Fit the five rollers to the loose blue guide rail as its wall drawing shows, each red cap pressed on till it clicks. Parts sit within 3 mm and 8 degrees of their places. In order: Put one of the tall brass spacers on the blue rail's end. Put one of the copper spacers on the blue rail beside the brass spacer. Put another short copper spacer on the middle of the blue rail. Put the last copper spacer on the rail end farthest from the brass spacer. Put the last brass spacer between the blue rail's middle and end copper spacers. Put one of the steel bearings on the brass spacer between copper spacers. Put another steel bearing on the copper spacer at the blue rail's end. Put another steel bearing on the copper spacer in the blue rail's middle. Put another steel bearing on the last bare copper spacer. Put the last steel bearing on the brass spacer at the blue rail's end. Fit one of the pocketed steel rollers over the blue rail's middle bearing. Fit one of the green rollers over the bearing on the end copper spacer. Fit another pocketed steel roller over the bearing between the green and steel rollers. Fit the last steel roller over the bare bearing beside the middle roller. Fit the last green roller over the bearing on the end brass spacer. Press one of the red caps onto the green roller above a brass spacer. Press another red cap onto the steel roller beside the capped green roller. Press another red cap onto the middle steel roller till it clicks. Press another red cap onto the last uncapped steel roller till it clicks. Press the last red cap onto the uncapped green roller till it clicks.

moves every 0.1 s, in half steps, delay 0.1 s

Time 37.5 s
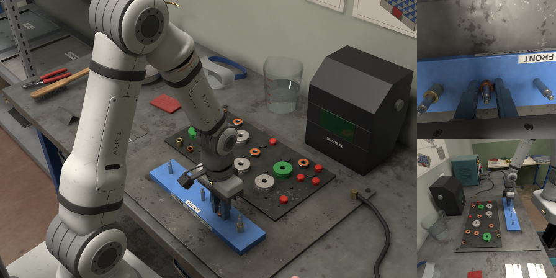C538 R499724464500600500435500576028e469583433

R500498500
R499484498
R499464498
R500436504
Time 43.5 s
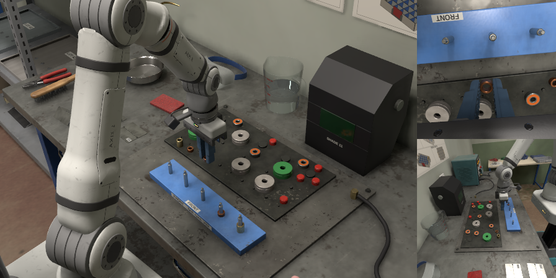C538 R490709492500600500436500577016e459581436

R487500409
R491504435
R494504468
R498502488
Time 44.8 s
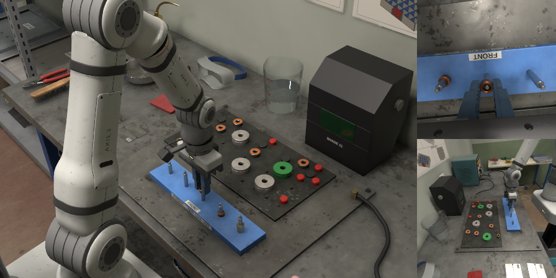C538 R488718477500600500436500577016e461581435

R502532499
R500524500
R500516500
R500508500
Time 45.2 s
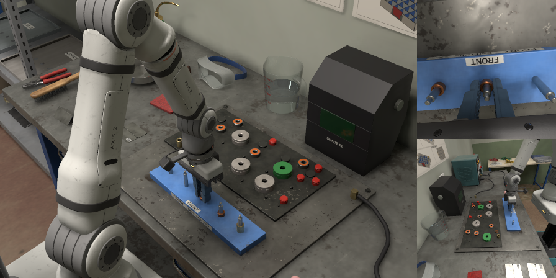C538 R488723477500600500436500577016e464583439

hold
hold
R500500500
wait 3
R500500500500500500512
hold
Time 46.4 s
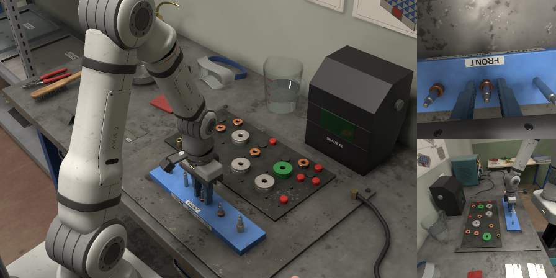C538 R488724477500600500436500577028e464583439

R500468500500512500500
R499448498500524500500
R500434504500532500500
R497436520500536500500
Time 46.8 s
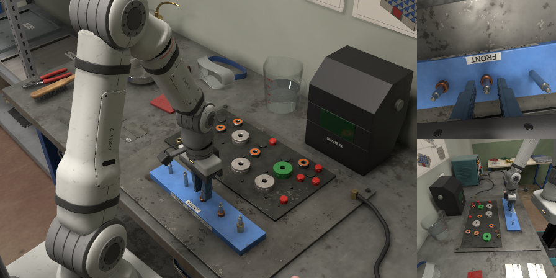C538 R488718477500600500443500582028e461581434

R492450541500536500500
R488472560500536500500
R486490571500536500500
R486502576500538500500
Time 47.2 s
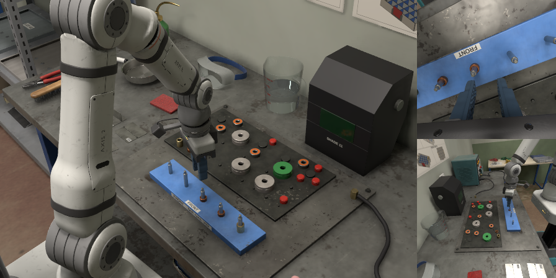C538 R486707486500600500468500595028e457580433

R486508576500536500500
R486512576501536502500
R486514576503536501500
R486516576502536499500
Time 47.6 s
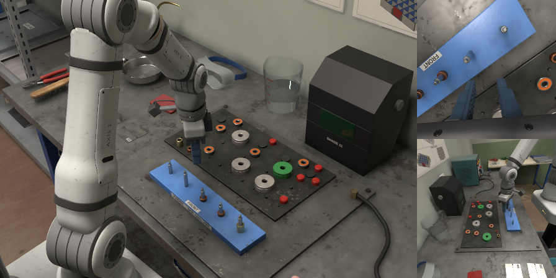C538 R483709502500600499494501600028e458584444

R485518574502536499500
R486520571500536500500
R489522573501536502500
R487524573503536501500
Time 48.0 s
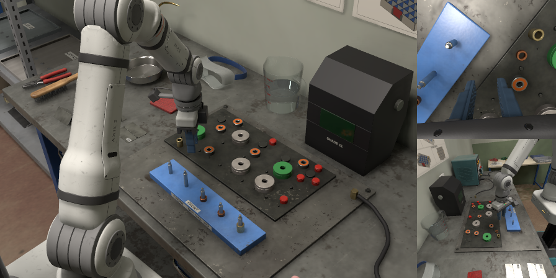C538 R480713517500600499519501598028e459590455

R488524564502534499500
R488522549502526499500
R495518532502518499500
R497510516
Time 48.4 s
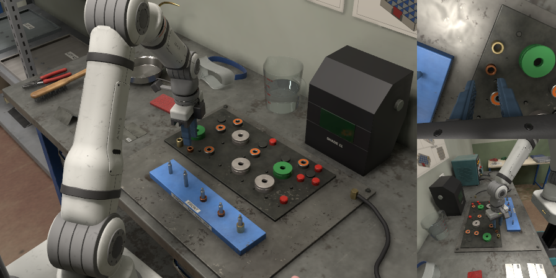C538 R478717528500600500538500592028e459595462

hold
R499498498500500500500
R499498498
R500500500
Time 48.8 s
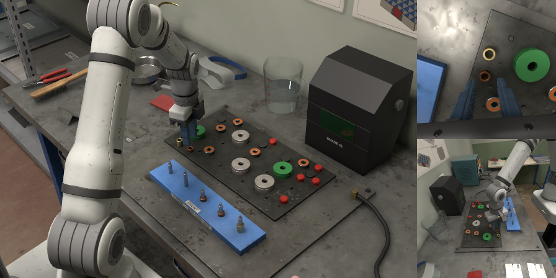C538 R478718530500600500542500591028e459597464

R499516498
R499536496
R499542496
R497536499
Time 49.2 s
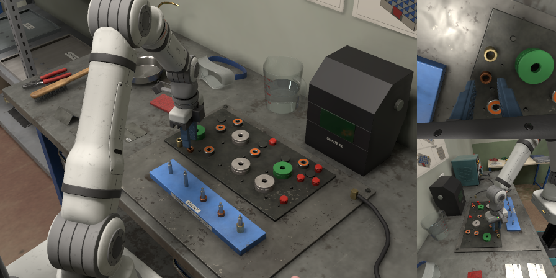C538 R478723529500600500542500591028e460599466

R499520498
R500510500
hold
hold
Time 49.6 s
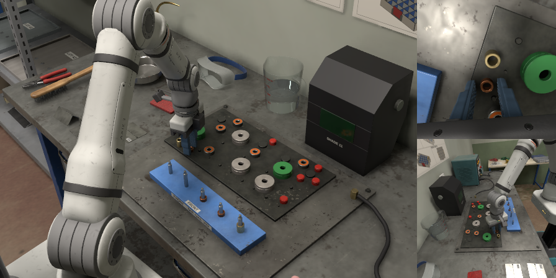C538 R478727529500600500542500591028e460600468

R499498498500500500472
hold
R500500500
hold
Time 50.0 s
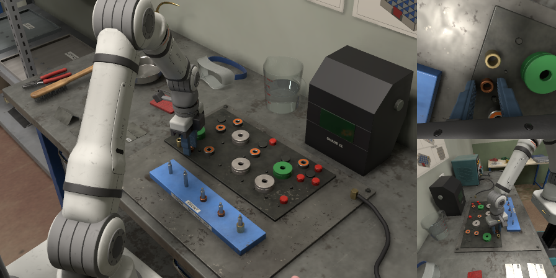C538 R478727529500600500542500591020e460600468

hold
hold
R500500500
R500494500500496500500
R500486500500492500500
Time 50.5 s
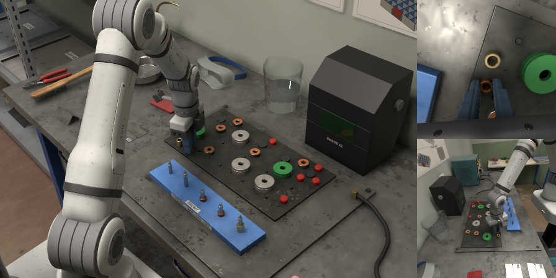C538 R478727529500600500542500591016e460600468

R499476496500482500500
R496470491500472500500
R492470484500466500500
R488472474500464500500
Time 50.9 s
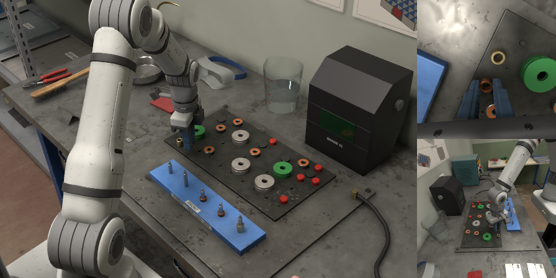C538 R477721528500600500525500597016e459597464

R486476469500464500500
R486478469498464501500
R486480469498464501500
R486480467498464501500
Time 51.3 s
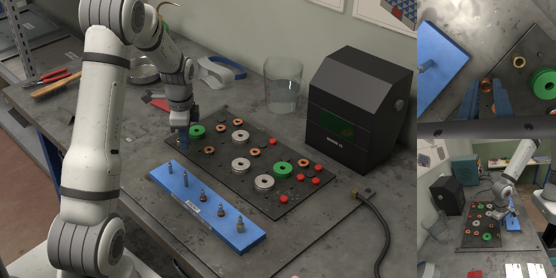C538 R475717522500600500503500600016e457593460

R485480465500464500500
R486480467500464500500
R486482467500464500500
R486482467500464500500
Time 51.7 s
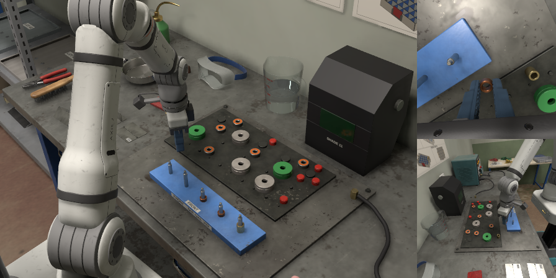C538 R472713516500600500477500597016e455589453

R485482465500464500500
R483484466498464501500
R483486466498464501500
R486488467500464500500
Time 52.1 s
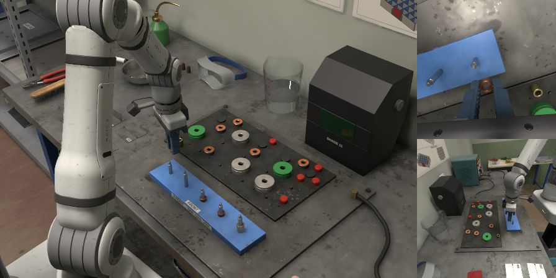C538 R468710508500600500450500587016e452584445

R487492471500468500500
R490498478500476500500
R494502489498486501500
hold
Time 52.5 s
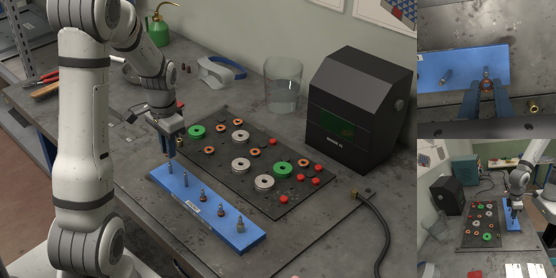C538 R466709503500600500436500576016e451582442

R502500499500500500500
hold
hold
R500516500
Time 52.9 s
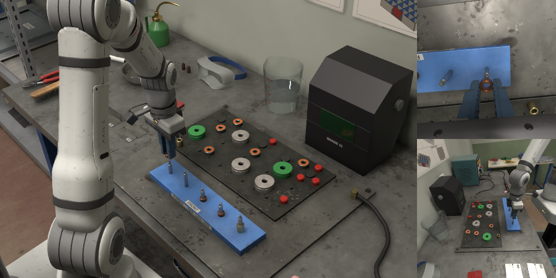C538 R466709503500600500436500576016e451582442

R502534499
R503540501
R503532501
R500528500
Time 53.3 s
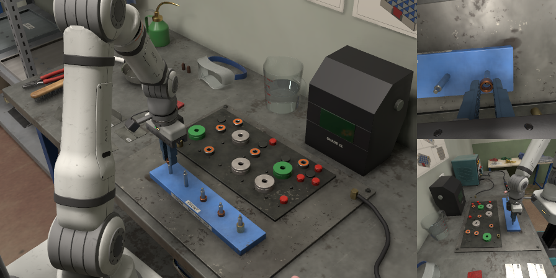C538 R467716503500600500436500576016e452585446

R499530498
R502538499
R502534499
R502524499
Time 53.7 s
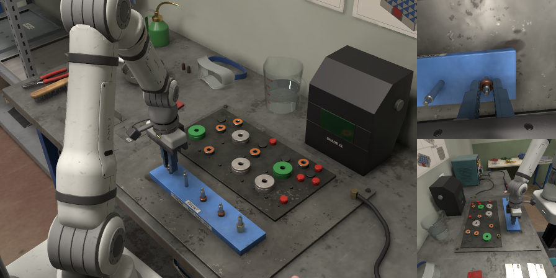C538 R466721503500600500436500577016e453586450

R502516499
R502510499
hold
hold
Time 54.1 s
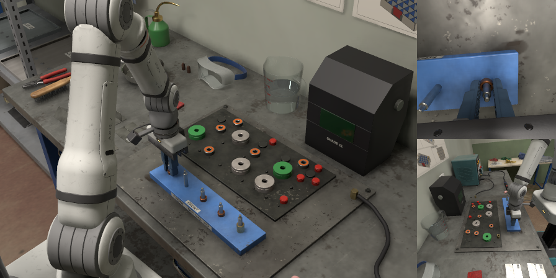C538 R466724503500600500436500576016e454588453

R500500500
hold
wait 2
R500500500500500500512
hold
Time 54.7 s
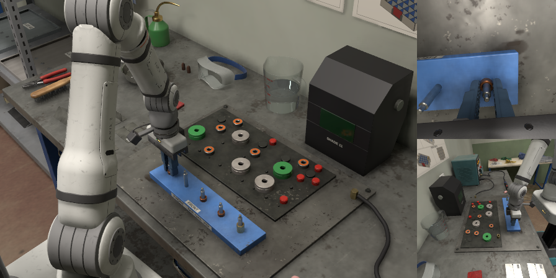C538 R466724503500600500436500576016e454588453

hold
hold
hold
hold
R500494500
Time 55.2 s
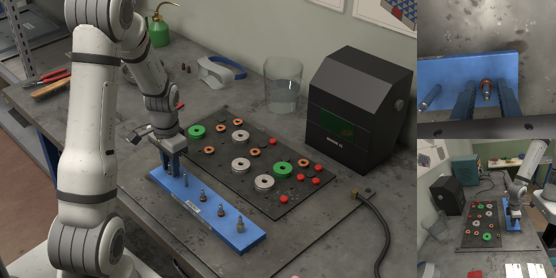C538 R466724503500600500436500576028e454588453

R502478499
R502456499
R501432504
R501424521
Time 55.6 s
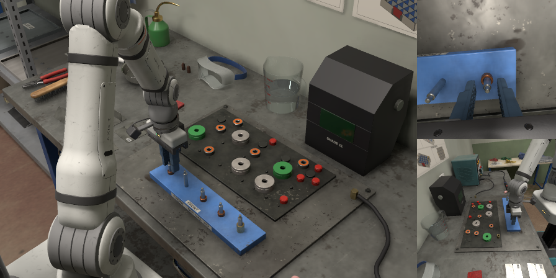C538 R467716504500600500436500576028e452585447

R504440552
R508470578
R512502594
R512524594
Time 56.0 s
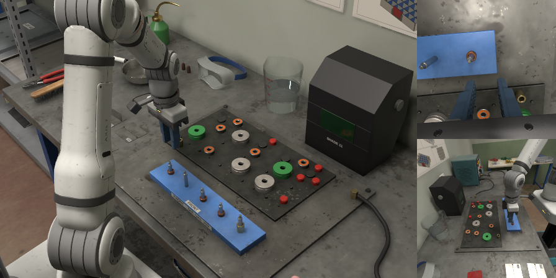C538 R468708517500600500436500577028e452587450

R510538590
R509544580
R507542559
R505532537
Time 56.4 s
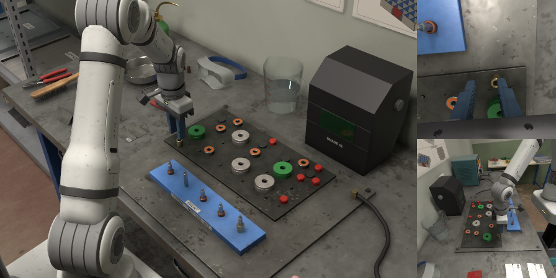C538 R470716533500600499436501576028e455596465

R502516516
hold
hold
hold
R500516500
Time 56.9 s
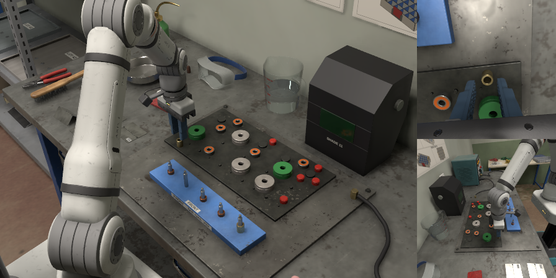C538 R470718535500600500436500576028e455598467

R500534500
R500538500
R500526500
R499514498
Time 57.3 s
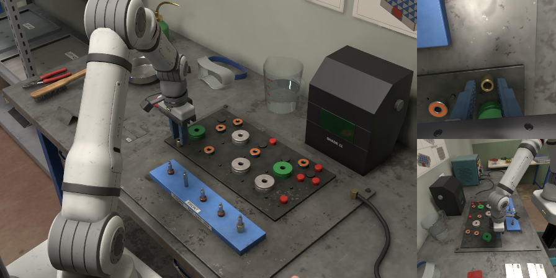C538 R470724536500600500436500576028e456601470

R500506500
hold
hold
R500500500500500500471
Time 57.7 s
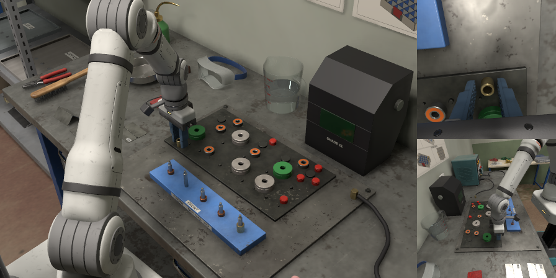C538 R470726536500600500436500576028e456602470

hold
hold
hold
hold
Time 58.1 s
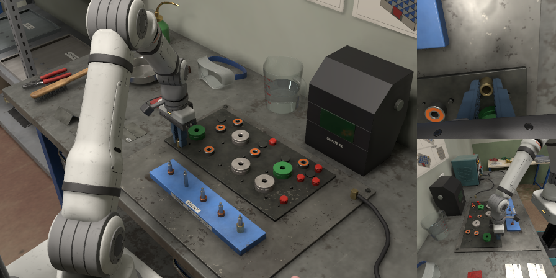C538 R470726536500600500436500576016e456602471

hold
R499496498
R499480498
R500462494
R504448466
R510448430
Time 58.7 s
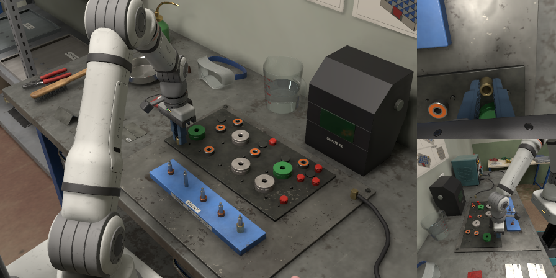C538 R470721535500600500436500576016e456598466

R514454407
R515462398
R517468397
R516472396
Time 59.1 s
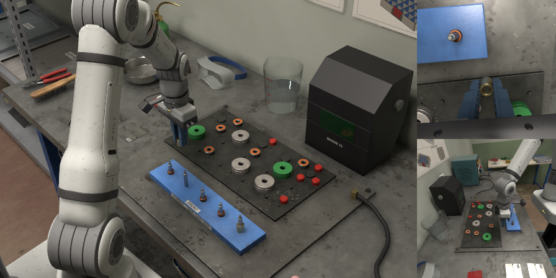C538 R473712516500600501436499576016e455587450

R516476396
R516480400
R512490419
R509498439
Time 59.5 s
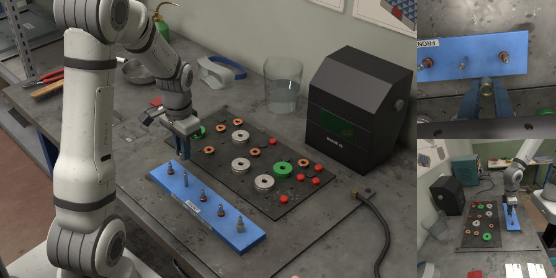C538 R476707496500600501436499576016e454580435

R505502468
hold
hold
hold
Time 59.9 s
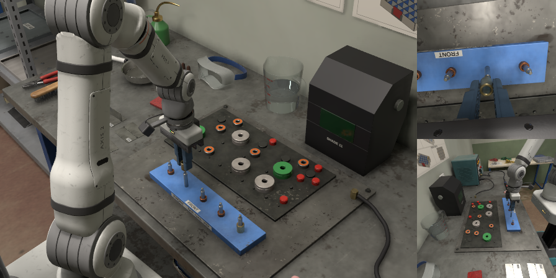C538 R477707490500600500436500576016e454579433

R500508500
R500516500
R501522502
R501524502
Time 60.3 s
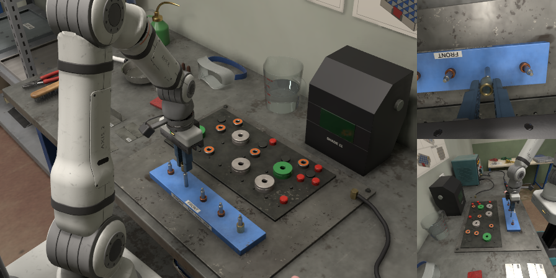C538 R477710490500600500436500576016e454580435

R500532500
R500540500
R502548499
R500546500
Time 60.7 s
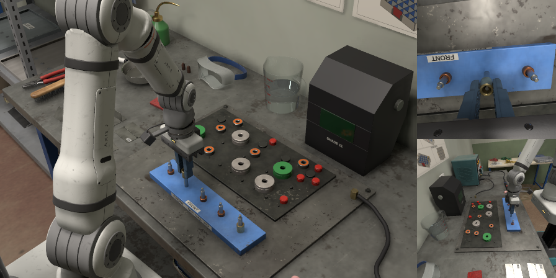C538 R477717490500600500436500576016e457583441

R499534498
R500520500
hold
R502504499
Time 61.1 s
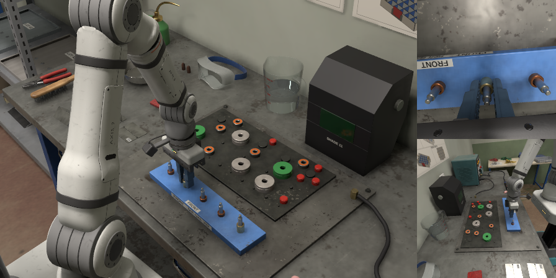C538 R477723490500600500436500577016e459585445

hold
hold
R500500500
hold
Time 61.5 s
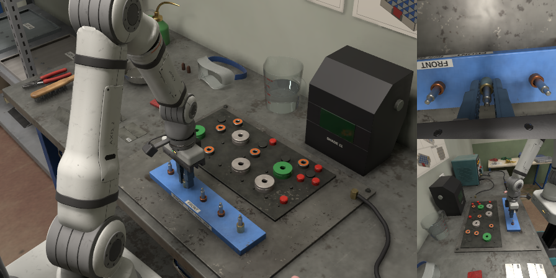C538 R477723490500600500436500576016e459585445

hold
hold
R500500500500500500512
hold
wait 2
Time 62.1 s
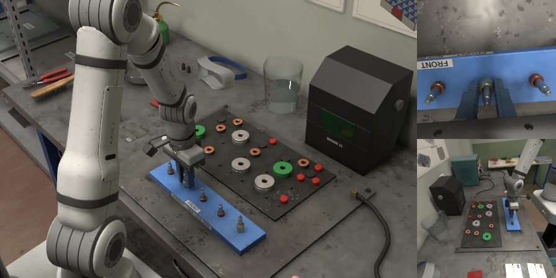C538 R477723490500600500436500577028e459585445

R500492500
R500478500
R502456499
R503430501
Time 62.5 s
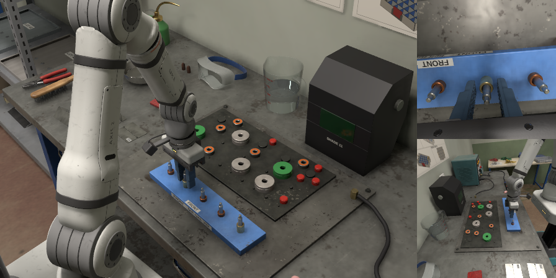C538 R477720490500600500436500576028e457583441

R505418513500500500512
R514424537
R524448564
R531482582
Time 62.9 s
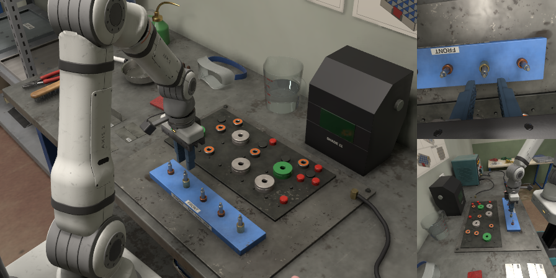C538 R479705495500600500436500576036e455580435

R533512588
R533532588
R532542584
R530550581
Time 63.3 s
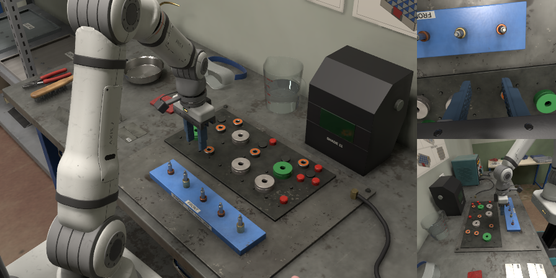C538 R485706511500600500436500576040e459586446

R527550571
R520546552
R512534532
R506516515
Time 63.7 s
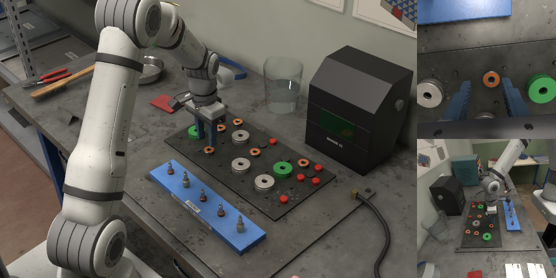C538 R490716525500600499436500576040e465595460

hold
hold
R499500498
hold
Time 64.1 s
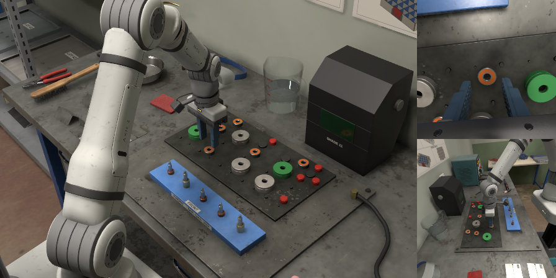C538 R491718527500600500436500576040e465597462

R500516500
R500534500
R500540500
R500532500
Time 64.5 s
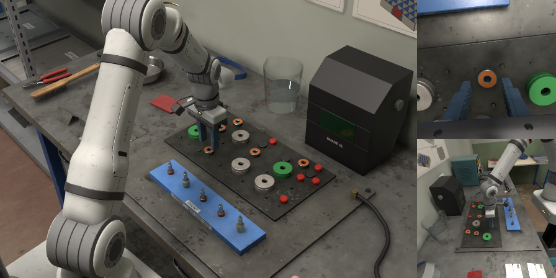C538 R491723527500600500436500576040e466600465

R500518500
R499508498
R500502500
hold
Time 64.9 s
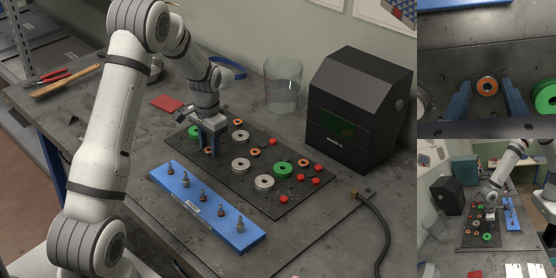C538 R491726527500600500436500576040e467601466

R500500500500500500476
hold
hold
hold
hold
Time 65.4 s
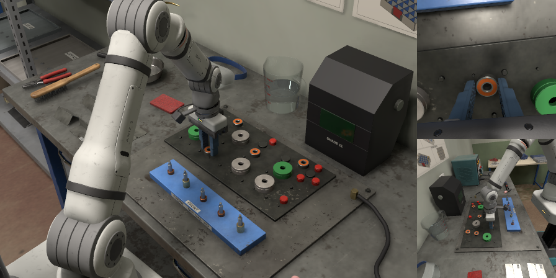C538 R491726527500600500436500576027e467601466

hold
R500498500
R500484500
R499466498
R493450481
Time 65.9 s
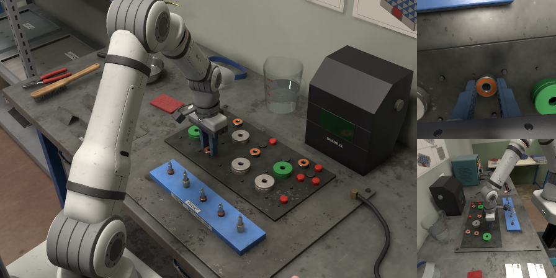C538 R491724527500600500436500576027e466599465

R485442459
R476446436
R469456422
R466468415
